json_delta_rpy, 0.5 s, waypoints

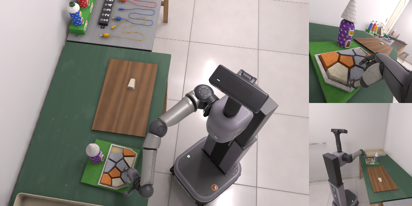R 589 -127 961, 37 -33 -87, -46 -88 14, 34, tips 13 7 105, 13 70 105, 5 36 62, -8 34 55. Base. Camera 700 300 2614, -26 -37 -89, -80 60 -1

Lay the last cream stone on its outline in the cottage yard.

{"arm": {"position": {"x": -71.2, "y": -118.1, "z": 32.5}, "rotation": {"roll": 1.5, "pitch": -1.4, "yaw": 14.6}, "grip": 0.36, "thumb": {"thumb_x": -0.1, "thumb_y": 4.3, "thumb_z": 0.2}, "index": {"index_x": -0.2, "index_y": -5.4, "index_z": 0.3}, "middle": {"middle_x": 0.0, "middle_y": 0.2, "middle_z": -0.4}, "ring": {"ring_x": 0.0, "ring_y": -0.2, "ring_z": -0.2}}, "base": {"forward": 0.2, "left": 0.0, "turn_left": 0.0}}
